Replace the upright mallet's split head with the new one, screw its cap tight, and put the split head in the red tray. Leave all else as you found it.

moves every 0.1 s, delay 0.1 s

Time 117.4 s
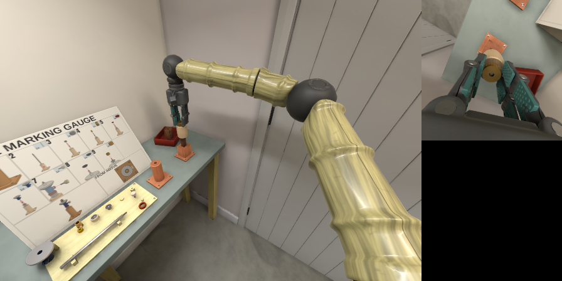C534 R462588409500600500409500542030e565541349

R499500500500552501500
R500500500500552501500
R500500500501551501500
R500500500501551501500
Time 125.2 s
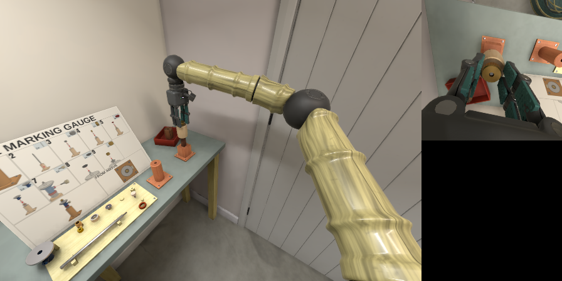C534 R462588409500600500434500424031e566549351

R500500500500507500500
R500500500500516500500
R500500500500530500500
R499500500500541500500
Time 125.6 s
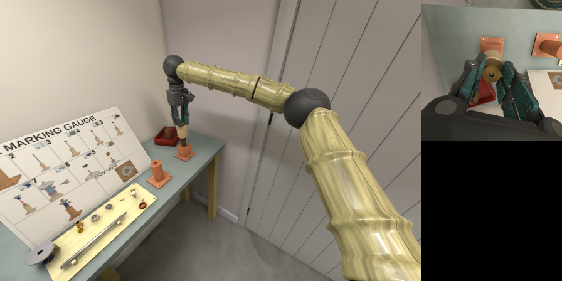C534 R462588409500600500422500438030e566548351

R500500500500548500500e499476492
R500500500500551501500
R500500500500552501500
R500500500500552501500
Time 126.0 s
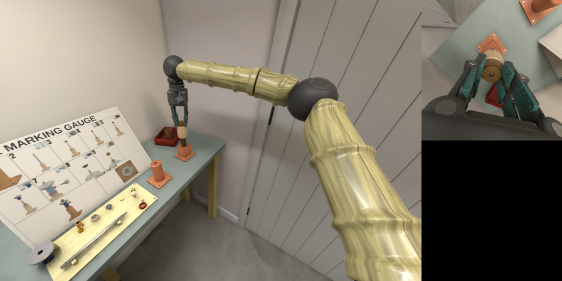C534 R462588410500600500400500506030e565541348

R500500500500553501500
R500500500500553501500e498484493
R500500500500552501500
R500500500501552501500
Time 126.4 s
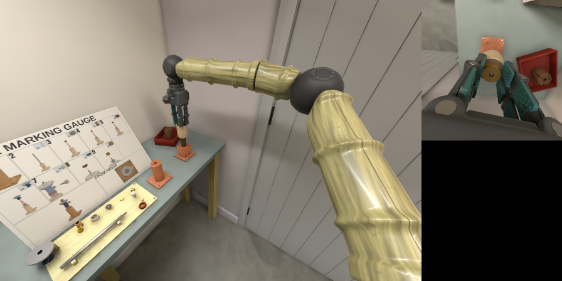C534 R462588409500600499435501576030e564534346

R500500500501552500500
R500500500500553500500
R500500500501553500500
R500500500501552500500
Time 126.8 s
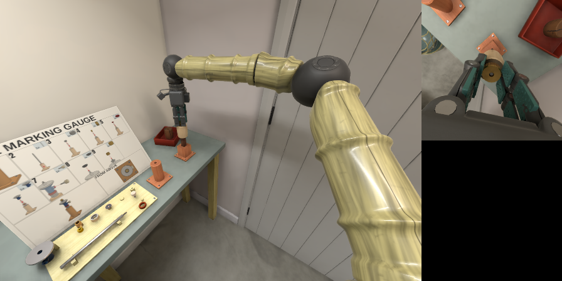C534 R462588409500600499520501598030e562526342

R500500500501552500500
R500500500501552500500
R500500500501549500500e496488494
R500500500501545500500
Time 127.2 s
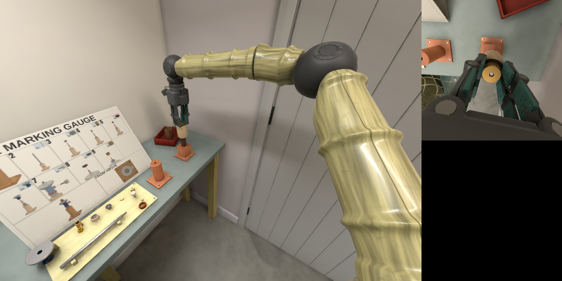C534 R462588409500600499578501563030e560521340

R500500500500546500500
R500500500500550500500
R500500500500552500500
R500500500500552500500
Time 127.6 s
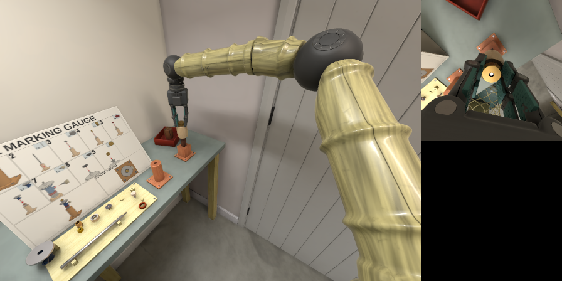C534 R462588409499600499600501494030e557516337

R500500500500552499500
R499500499500552499500
R500500499500551500500
R500500499500550500500
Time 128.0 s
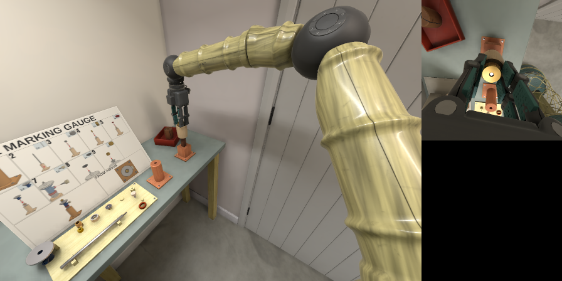C534 R462588409499600500558500419030e551507331

R500500500500546499500
R499500500500540499500
R500500500500534499500e490492493
R500500499500530500500
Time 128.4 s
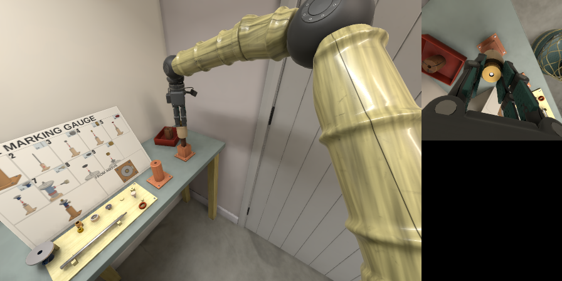C534 R462588410500600500507500400030e546503327

R500500499500528500500
R500500499500527500500
R500500499500523500500
R501500499500517500500
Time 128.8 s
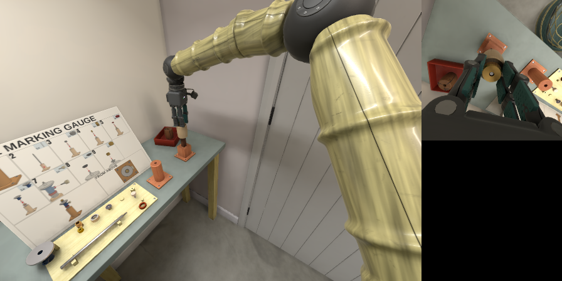C534 R462588409500600500470500404030e543501325

R501500499500511500500
hold
hold
R500500499500504499540
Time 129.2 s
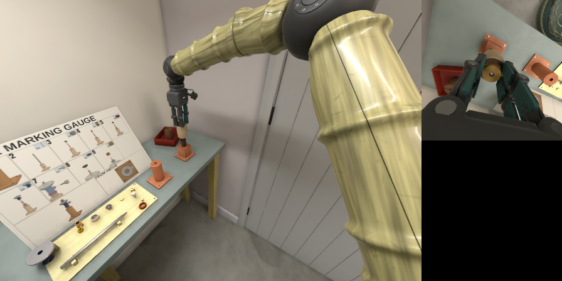C535 R462588409499600500462500407030e542499323

R500500499500504499540
R500500499500504500540
R500500500500503500538
hold
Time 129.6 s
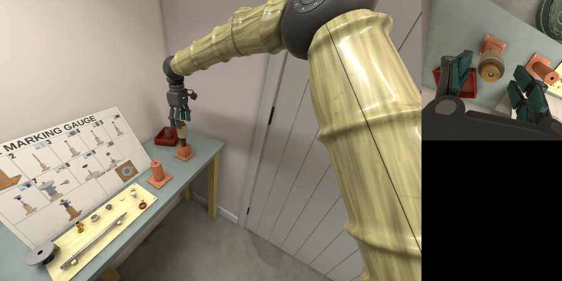C534 R462588409500600500459500409079e541499323

hold
R500498500
R500496500
R500492500
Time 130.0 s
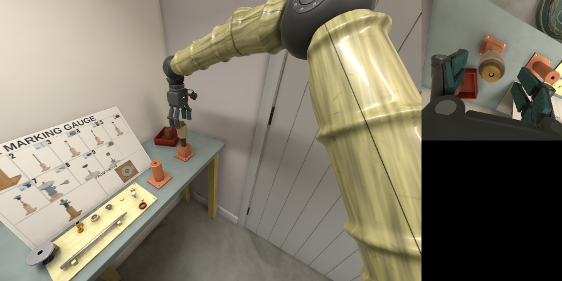C534 R462588409500600500458500409085e541499323

R500486499500499500500
R501479498501498500500
R502473496503496501500
R503469493504493502500
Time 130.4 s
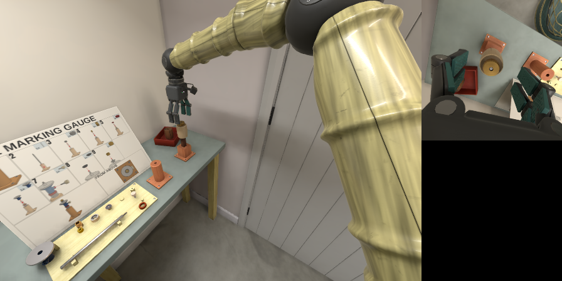C535 R463581409500600501460501408085e542497321

R504467491506491503500
R505467490507489503500
R504472490507490502500
R503477492506491501500
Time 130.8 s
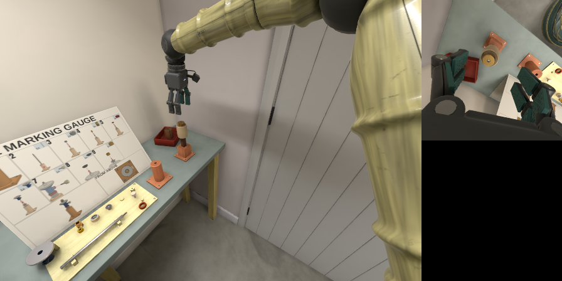C534 R464566405495599510474509404085e549490315

R503485494504494501500
R502491497502497501500
hold
R499500500500499500500
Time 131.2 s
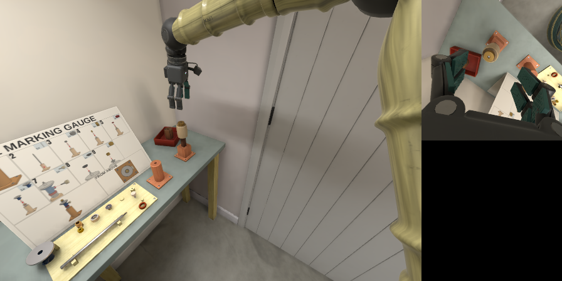C534 R465560403492598515481514403085e554486310

hold
hold
hold
hold
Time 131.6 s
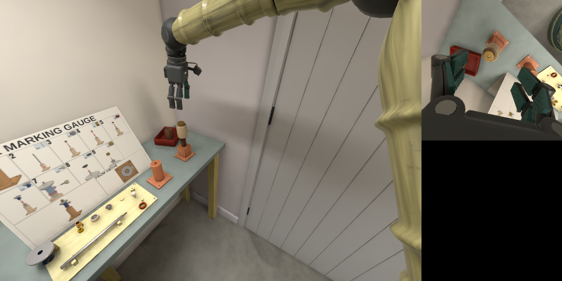C534 R465561403492598515482514403085e554486310

hold
hold
hold
hold
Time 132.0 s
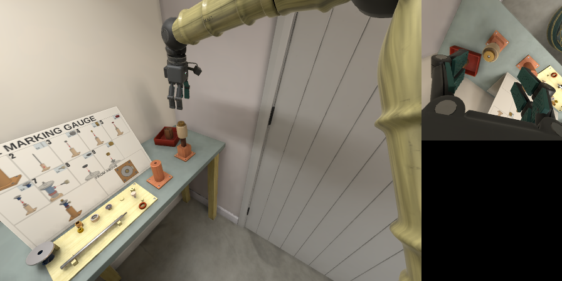C534 R465561403492598515482514403085e554486310

hold
hold
hold
hold
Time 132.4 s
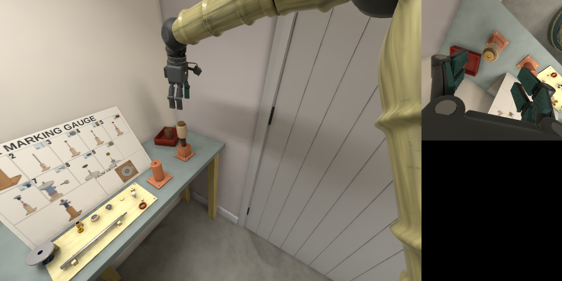C534 R465561403492599515482514403085e554486310

done
